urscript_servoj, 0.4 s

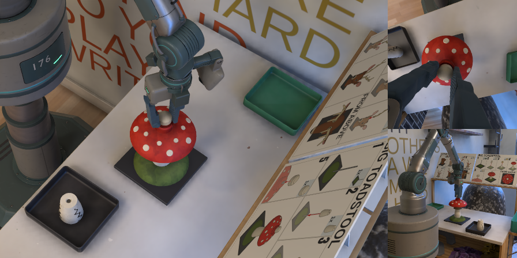R joints -3 33 106 0 41 30, 562 24 214, -1 0 -100, 46 89 0, 30. Torso joints 318. Camera 997 -574 1317, -29 46 -84, 77 63 8
servoj([-0.0442, 0.5828, 1.8462, 0.0064, 0.7208, 0.5158])
rq_move(170)
set_torso([0.318])

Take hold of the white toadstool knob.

servoj([-0.0224, 0.5921, 1.8292, 0.0044, 0.7180, 1.4739])
rq_move(199)
